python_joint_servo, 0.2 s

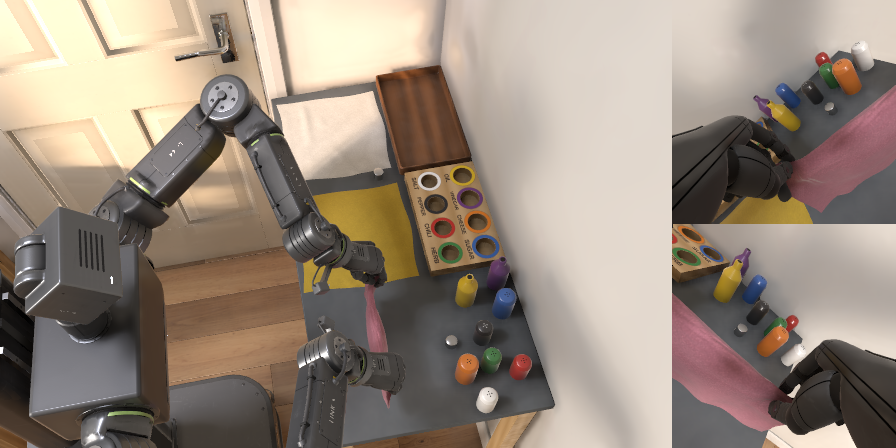R joints 118 37 -117 120 66 -68 92, 502 -101 134, -1 0 -100, 100 -4 -1, 0, tips 13 33 103, 14 46 104, 5 38 53, -8 36 47, -18 35 43. L joints 114 37 -110 118 66 -70 85, 509 87 146, 0 0 -100, -100 4 0, 0, tips 15 -48 99, 20 -56 105, 4 -27 98, -9 -36 47, -18 -35 43. Torso joints 628. Base. Camera 419 -487 1311, 4 52 -85, 98 -17 -6
right.servo_j([2.063, 0.638, -2.045, 2.100, 1.156, -1.187, 1.605])
right.gripper.move(0.000)
right.move_thumb(0.013, 0.033, 0.103)
right.move_index(0.014, 0.046, 0.104)
right.move_middle(0.005, 0.038, 0.053)
right.move_ring(-0.008, 0.036, 0.047)
right.move_little(-0.018, 0.035, 0.043)
left.servo_j([1.985, 0.646, -1.922, 2.060, 1.159, -1.220, 1.487])
left.gripper.move(0.000)
left.move_thumb(0.015, -0.048, 0.099)
left.move_index(0.020, -0.056, 0.105)
left.move_middle(0.004, -0.027, 0.098)
left.move_ring(-0.009, -0.036, 0.047)
left.move_little(-0.018, -0.035, 0.043)
torso.move(0.628)
base.move(0.000, 0.000, 0.000)

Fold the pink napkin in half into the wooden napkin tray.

right.servo_j([2.089, 0.645, -2.030, 2.099, 1.194, -1.198, 1.580])
right.move_thumb(0.014, 0.043, 0.099)
right.move_index(0.016, 0.036, 0.100)
right.move_ring(-0.009, 0.037, 0.047)
left.servo_j([2.035, 0.643, -1.931, 2.056, 1.209, -1.215, 1.471])
left.move_thumb(0.016, -0.061, 0.090)
left.move_index(0.017, -0.040, 0.100)
left.move_middle(0.003, -0.026, 0.098)
left.move_little(-0.018, -0.034, 0.043)
